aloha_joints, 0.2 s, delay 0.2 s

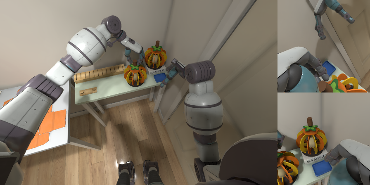R joints 10 13 1 133 15 -93 49, 537 -196 212, 12 46 -88, 88 -46 -12, 119, tips 21 -14 152, 30 130 154, 6 130 155. L joints 63 24 -53 83 82 -79 -52, 688 -14 203, 0 0 -100, 10 99 0, 29, tips 22 -33 153, 34 -83 155, 8 -83 154. Torso joints 554. Base. Camera 115 -4 758, 51 -3 -86, -6 -100 0
[1.093, 0.416, -0.918, 1.455, 1.425, -1.385, -0.902, 0.25, 0.022, -0.033, 0.153, 0.034, -0.083, 0.155, 0.008, -0.083, 0.154, 0.178, 0.225, 0.010, 2.327, 0.268, -1.619, 0.859, 1.00, 0.021, -0.014, 0.152, 0.030, 0.130, 0.154, 0.006, 0.130, 0.155, 0.554, 0.000, 0.000, 0.000]

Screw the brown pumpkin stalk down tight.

[1.012, 0.478, -0.899, 1.667, 1.080, -1.228, -0.247, 0.25, 0.022, -0.033, 0.153, 0.033, -0.084, 0.155, 0.009, -0.084, 0.155, 0.178, 0.225, 0.010, 2.325, 0.269, -1.618, 0.858, 1.00, 0.021, -0.014, 0.152, 0.030, 0.130, 0.154, 0.006, 0.130, 0.155, 0.554, 0.000, 0.000, 0.000]
